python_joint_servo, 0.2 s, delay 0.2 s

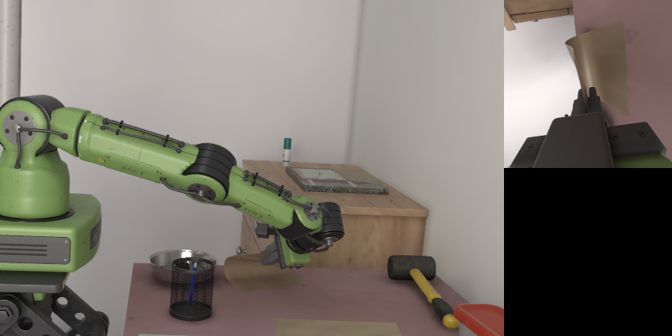R joints 15 97 42 36 -24 81 -4, 492 155 60, -34 76 -56, 16 -54 -83, 6. Torso joints 205. Camera 247 -1250 493, 14 98 -17, 99 -13 7
arm.servo_j([0.256, 1.684, 0.740, 0.621, -0.415, 1.409, -0.064])
arm.gripper.move(0.006)
torso.move(0.205)

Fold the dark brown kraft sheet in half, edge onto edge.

arm.servo_j([0.258, 1.678, 0.738, 0.633, -0.419, 1.402, -0.059])
arm.gripper.move(0.007)
